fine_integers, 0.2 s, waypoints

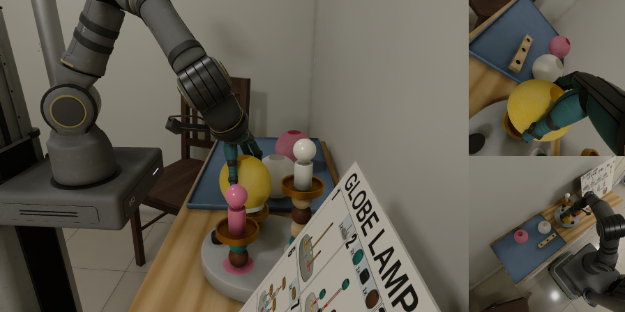R 423 -81 131, 11 -7 -99, 36 93 -2, 69, tips 13 -3 105, 17 78 105, 3 78 105. Base. Camera 479 -659 410, -12 92 -38, 99 12 -3
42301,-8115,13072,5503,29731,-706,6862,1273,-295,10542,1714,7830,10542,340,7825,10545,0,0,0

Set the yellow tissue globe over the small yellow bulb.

42742,-8326,12842,5634,30533,-515,5375,1263,98,10614,1694,7638,10594,355,7648,10540,4,-7,1
